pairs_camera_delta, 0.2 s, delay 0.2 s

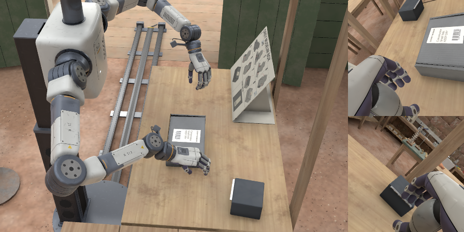R 82 190 1563, 34 69 64, 94 -31 -16, 40, tips 15 19 124, 21 75 125, 4 74 125, -12 75 122, -27 77 109. L 92 -143 1923, -14 81 57, -58 -54 61, 41, tips 15 -19 124, 21 -75 125, 4 -74 125, -13 -75 121, -27 -77 109. Base. Camera 2134, 0 -75 -66

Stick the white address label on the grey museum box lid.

done
